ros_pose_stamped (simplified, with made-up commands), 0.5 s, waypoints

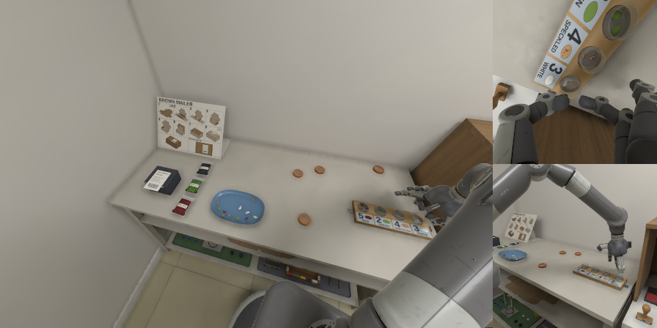R 685 -275 77, 21 -4 -98, 70 71 12, 15, tips 0 -21 158, 30 104 172, 0 17 161, -30 104 172. Base. Camera 10 194 764, 60 33 -73, 48 -88 0
pose: {position: {x: 0.6847, y: -0.2746, z: 0.0772}, orientation: {x: 0.382, y: 0.918, z: 0.022, w: 0.104}}
gripper: {position: 0.0148}
thumb: {thumb_x: 0.0000, thumb_y: -0.0213, thumb_z: 0.1582}
index: {index_x: 0.0303, index_y: 0.1039, index_z: 0.1716}
middle: {middle_x: 0.0000, middle_y: 0.0168, middle_z: 0.1605}
ring: {ring_x: -0.0303, ring_y: 0.1038, ring_z: 0.1717}
base: {forward: 0.0000, left: 0.0000, turn_left: 0.000}

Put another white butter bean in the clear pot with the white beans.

pose: {position: {x: 0.6054, y: -0.1097, z: 0.0967}, orientation: {x: 0.362, y: 0.930, z: 0.031, w: 0.058}}
gripper: {position: 0.0212}
thumb: {thumb_x: 0.0000, thumb_y: -0.0229, thumb_z: 0.1582}
index: {index_x: 0.0303, index_y: 0.1245, index_z: 0.1569}
middle: {middle_x: 0.0000, middle_y: 0.0211, middle_z: 0.1605}
ring: {ring_x: -0.0303, ring_y: 0.1248, ring_z: 0.1575}
base: {forward: 0.0000, left: 0.0000, turn_left: 0.001}
